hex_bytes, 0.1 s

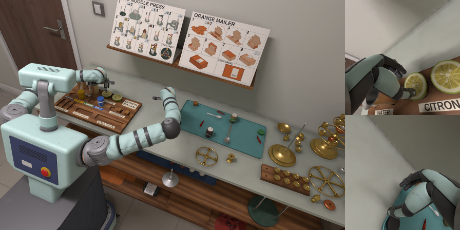R 70 948 1025, 0 100 0, 36 0 93, 53, tips 12 7 104, 18 72 106, 3 72 105. L -349 964 1182, 0 100 0, 5 0 -100, 37, tips 13 -14 105, 18 -65 105, 3 -64 105. Base. Camera 1056, 7 70 71, 100 -9 0

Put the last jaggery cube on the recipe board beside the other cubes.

80080080080080080058280080080080080080080080080080080080080080080088280080080080080080080080080081B799800
